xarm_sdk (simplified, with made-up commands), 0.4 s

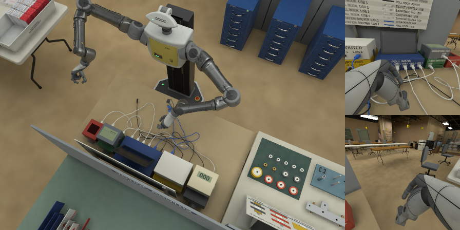R 555 -462 223, 46 26 -85, 50 -87 0, 10, tips 17 32 122, 18 70 123, 7 47 80, -11 43 71. L 540 161 96, 8 -60 -79, -99 -13 0, 10, tips 17 -32 122, 18 -70 123, 7 -47 80, -11 -43 71. Base. Camera 1135 671 1838, -36 -23 -90, -45 89 -5
right.set_servo_cartesian([555.3, -462.0, 222.6, 179.8, -32.1, 29.9])
right.set_gripper_position(81)
right.move_thumb(16.6, 32.1, 122.3)
right.move_index(17.9, 69.7, 123.4)
right.move_middle(7.1, 46.7, 79.6)
right.move_ring(-10.6, 43.2, 71.0)
left.set_servo_cartesian([539.7, 160.7, 96.3, -179.7, -37.6, -82.9])
left.set_gripper_position(82)
left.move_thumb(16.7, -32.2, 121.9)
left.move_index(17.9, -69.9, 123.1)
left.move_middle(7.0, -47.0, 80.1)
left.move_ring(-10.7, -43.1, 71.0)
base.move(0.0, 0.0, 0.0)

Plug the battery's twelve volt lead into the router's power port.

right.set_servo_cartesian([555.1, -461.9, 222.3, 179.9, -32.1, 29.9])
right.set_gripper_position(80)
right.move_thumb(16.8, 32.0, 122.3)
right.move_index(17.6, 69.4, 123.3)
right.move_middle(7.1, 46.8, 79.8)
right.move_ring(-10.4, 43.1, 70.3)
left.set_servo_cartesian([514.3, 70.7, 94.4, -179.9, -38.5, -107.7])
left.set_gripper_position(83)
left.move_thumb(16.8, -32.2, 121.9)
left.move_index(17.7, -68.9, 123.1)
left.move_middle(7.0, -47.1, 80.4)
left.move_ring(-10.7, -43.3, 70.7)
base.move(0.1, 0.0, 0.0)
